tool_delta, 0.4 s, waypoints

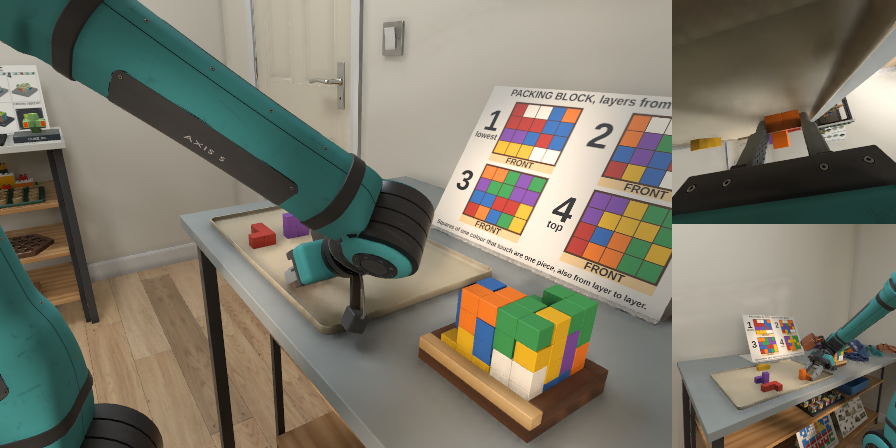R -42 298 591, -43 57 70, -86 -1 -52, 43. Camera 321, 0 35 94, 100 0 0

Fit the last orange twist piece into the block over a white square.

R486492482494514493490
